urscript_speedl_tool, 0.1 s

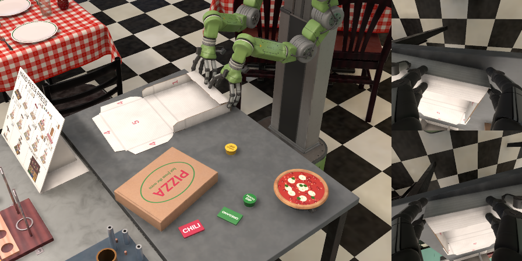R -4 1193 1840, -19 94 -28, 43 -17 -88, 112, tips 19 -64 147, 18 64 146, -18 67 145, -18 -68 146. L 79 1193 1693, -34 94 -2, 56 18 -81, 112, tips 18 64 147, 18 -64 146, -18 -68 146, -18 67 146. Base. Camera 1241, -2 63 77, 100 3 0

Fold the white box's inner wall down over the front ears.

speedl(in_tool([-0.011, -0.009, 0.018, 0.54, 0.66, 0.03]), a=5) # right
rq_move(29) # right
set_thumb([0.000, 0.000, 0.000]) # right
set_index([0.000, 0.000, 0.000]) # right
set_middle([0.000, -0.012, 0.012]) # right
set_ring([0.000, 0.000, 0.000]) # right
speedl(in_tool([-0.005, 0.010, 0.023, -0.57, 0.61, 0.04]), a=5) # left
rq_move(30) # left
set_thumb([0.000, 0.000, 0.000]) # left
set_index([0.000, 0.000, 0.000]) # left
set_middle([0.000, 0.010, 0.011]) # left
set_ring([0.000, -0.011, -0.005]) # left
set_base([0.000, 0.000, 0.00])
